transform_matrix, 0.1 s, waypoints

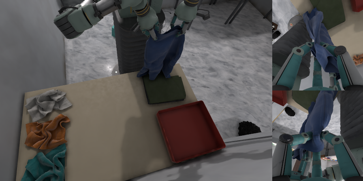R 394 -28 425, 1 47 -88, -100 7 3, 7, tips 0 -20 143, 10 -1 147, -5 -2 147. L 405 93 424, 0 -5 -100, 100 -8 0, 2, tips 0 10 147, 7 -5 149, -7 -5 148. Base. Camera 885 -288 897, -41 16 -90, 28 96 5
right matrix: -0.076 -0.997 0.007 0.394 -0.878 0.070 0.474 -0.028 -0.473 0.030 -0.881 0.425; gripper: 0.007; thumb: 0.000 -0.020 0.143; index: 0.010 -0.001 0.147; middle: -0.005 -0.002 0.147
left matrix: 0.078 0.997 0.001 0.405 0.996 -0.078 -0.052 0.093 -0.051 0.005 -0.999 0.424; gripper: 0.002; thumb: 0.000 0.010 0.147; index: 0.007 -0.005 0.149; middle: -0.007 -0.005 0.148
base: 0.000 0.000 0.000

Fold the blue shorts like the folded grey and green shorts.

right matrix: -0.074 -0.997 0.001 0.418 -0.880 0.065 0.471 -0.030 -0.470 0.034 -0.882 0.418; gripper: 0.027; thumb: 0.000 -0.002 0.134; index: -0.025 -0.014 0.118; middle: 0.029 -0.016 0.116
left matrix: 0.061 0.998 0.002 0.429 0.997 -0.060 -0.048 0.091 -0.048 0.004 -0.999 0.417; gripper: 0.038; thumb: 0.000 -0.019 0.128; index: -0.028 0.016 0.116; middle: 0.026 0.015 0.117
base: 0.000 0.000 0.001
